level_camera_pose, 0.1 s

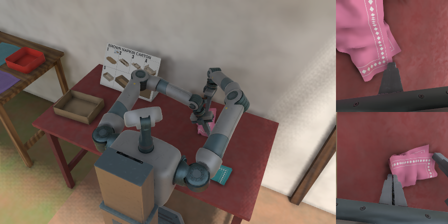R 275 1300 1337, -7 98 -16, -41 -18 -90, 2. L 280 1342 1164, 42 90 -14, 85 -44 -29, 0. Base. Camera 2158, 1 70 71, 100 -2 0
R569825584493598484459482410002 L570836541542590486585456471000 B500500500

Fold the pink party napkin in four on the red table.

R569825584493598484459482410004 L570835541
